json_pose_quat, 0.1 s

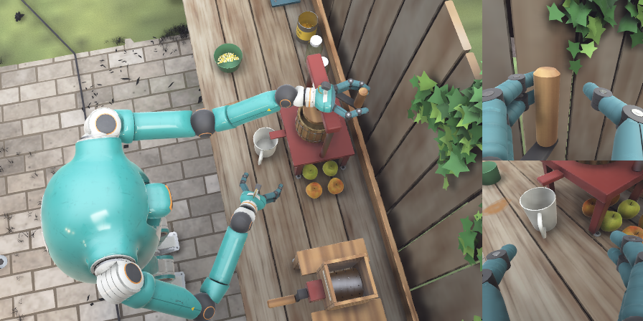R 513 59 156, 47 68 -56, 82 -57 0, 114, tips 0 -66 145, 12 65 147, -12 65 147. L 832 134 540, 95 -30 9, -31 -95 0, 50, tips 0 34 145, 12 -33 147, -12 -32 147. Camera 340 -515 2024, 6 34 -94, 98 -20 -1
{"right": {"position": [0.513, 0.059, 0.156], "rotation": [0.219, -0.783, -0.409, -0.415], "gripper": 0.114, "thumb": [0.000, -0.066, 0.145], "index": [0.012, 0.065, 0.147], "middle": [-0.012, 0.065, 0.147]}, "left": {"position": [0.832, 0.134, 0.540], "rotation": [0.114, 0.666, -0.105, 0.729], "gripper": 0.050, "thumb": [0.000, 0.034, 0.145], "index": [0.012, -0.033, 0.147], "middle": [-0.012, -0.032, 0.147]}}

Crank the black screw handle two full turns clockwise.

{"right": {"position": [0.512, 0.059, 0.156]}, "left": {"position": [0.819, 0.116, 0.540], "rotation": [0.133, 0.663, -0.122, 0.726], "gripper": 0.047, "index": [0.012, -0.030, 0.147], "middle": [-0.012, -0.028, 0.146]}}
